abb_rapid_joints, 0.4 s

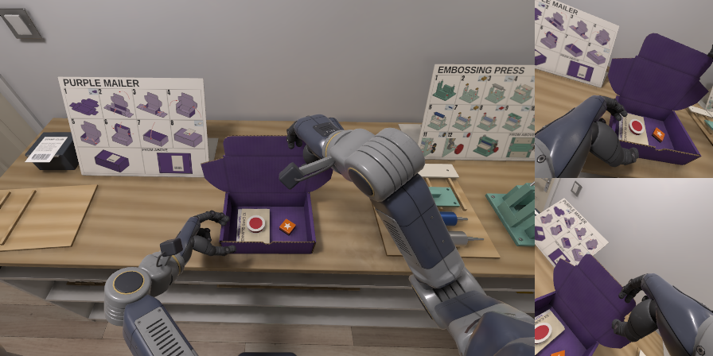R joints 25 42 -50 123 17 -90 25, 492 -69 275, 35 10 -93, 88 31 37, 39, tips 15 20 124, 24 74 126, 6 74 125, -10 41 67, -21 39 60. L joints 80 -42 -41 121 37 -74 -18, 403 94 103, 27 -77 -57, -94 -33 0, 61, tips 15 -9 124, 23 -85 125, 6 -85 125, -10 -40 66, -22 -39 59. Torso joints 600. Base. Head 0 50. Camera 110 -2 657, 64 0 -77, 0 -100 0
T_ROB_R: MoveAbsJ [25.4,42.1,-49.8,122.6,17.3,-89.6,24.6], vmax, fine, tool0;
T_ROB_R: g_MoveTo 39.4;
T_ROB_R: Set_thumb [14.8,19.7,124.1];
T_ROB_R: Set_index [23.6,74.1,125.6];
T_ROB_R: Set_middle [5.9,74.2,125.4];
T_ROB_R: Set_ring [-10.1,40.5,66.9];
T_ROB_R: Set_little [-21.0,39.4,59.9];
T_ROB_L: MoveAbsJ [79.9,-41.5,-41.2,120.6,36.7,-73.9,-17.6], vmax, fine, tool0;
T_ROB_L: g_MoveTo 60.5;
T_ROB_L: Set_thumb [14.9,-9.0,124.3];
T_ROB_L: Set_index [23.4,-84.5,125.0];
T_ROB_L: Set_middle [6.2,-84.6,125.3];
T_ROB_L: Set_ring [-9.8,-40.2,65.6];
T_ROB_L: Set_little [-21.6,-39.2,59.5];
Set_torso [600.2];
Set_base [0.0,0.0,0.0];
Set_head [0.0,49.9];

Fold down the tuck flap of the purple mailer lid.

T_ROB_R: MoveAbsJ [4.7,51.9,-52.8,112.8,-7.6,-99.3,47.2], vmax, fine, tool0;
T_ROB_R: g_MoveTo 39.3;
T_ROB_R: Set_thumb [14.9,19.6,124.2];
T_ROB_R: Set_ring [-10.2,40.6,66.9];
T_ROB_R: Set_little [-20.9,39.5,59.5];
T_ROB_L: MoveAbsJ [80.6,-42.0,-40.6,119.3,37.1,-73.6,-19.6], vmax, fine, tool0;
T_ROB_L: g_MoveTo 59.9;
T_ROB_L: Set_thumb [15.1,-9.0,124.3];
T_ROB_L: Set_index [23.5,-84.4,125.0];
T_ROB_L: Set_middle [6.3,-84.2,125.5];
T_ROB_L: Set_ring [-9.8,-40.3,65.8];
T_ROB_L: Set_little [-21.4,-39.2,59.5];
Set_base [0.1,0.2,0.0];
